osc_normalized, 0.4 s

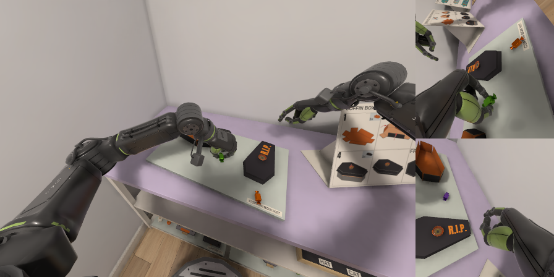R 541 -243 182, 0 0 -100, 91 42 0, 0, tips 33 78 95, 29 110 121, 5 41 64, -10 38 59, -22 37 54. L 456 6 92, 29 7 -95, -18 98 2, 7, tips 15 -30 124, 16 -60 125, 7 -44 69, -10 -40 61, -21 -40 55. Base. Head 8 41. Camera 106 10 483, 74 10 -66, 14 -99 0

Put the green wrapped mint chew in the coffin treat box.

[0.001, 0.003, 0.000, 0.000, 0.000, 0.000, 1.00, 0.000, 0.000, 0.000, 0.000, 0.000, 0.000, 0.000, 0.000, 0.000, 0.000, 0.000, 0.000, 0.000, 0.000, 0.000, 0.415, 0.372, 0.030, -0.007, -0.013, -0.139, 1.00, 0.000, 0.000, 0.000, 0.000, 0.000, 0.000, 0.000, 0.000, -0.009, 0.000, -0.003, -0.006, -0.003, -0.006, -0.014, 0.000, 0.000, 0.000, 0.000, 0.000]
